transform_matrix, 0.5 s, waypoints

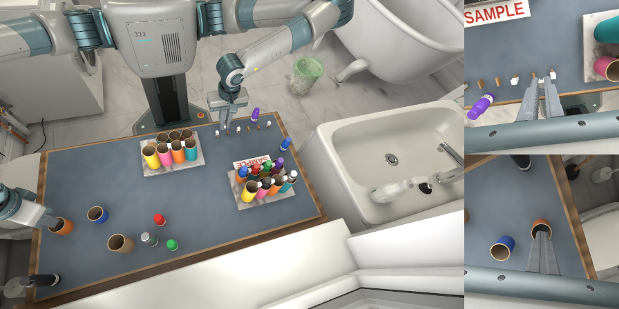R 638 -415 88, 0 0 -100, -55 -84 0, 0. L 441 161 85, 0 0 -100, -5 -100 0, 11. Base. Camera 901 -46 778, -42 24 -88, 32 94 11
right matrix: 0.836 -0.549 0.000 0.638 -0.549 -0.836 0.000 -0.415 0.000 0.000 -1.000 0.088; gripper: 0.000
left matrix: 0.999 -0.050 0.004 0.441 -0.050 -0.999 0.000 0.161 0.004 0.000 -1.000 0.085; gripper: 0.011
base: 0.000 0.000 0.000

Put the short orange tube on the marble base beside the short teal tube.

right matrix: 0.836 -0.549 0.000 0.638 -0.549 -0.836 0.001 -0.415 -0.001 -0.001 -1.000 0.088
left matrix: 0.999 -0.051 -0.002 0.436 -0.051 -0.999 0.001 -0.007 -0.002 -0.001 -1.000 0.131; gripper: 0.000
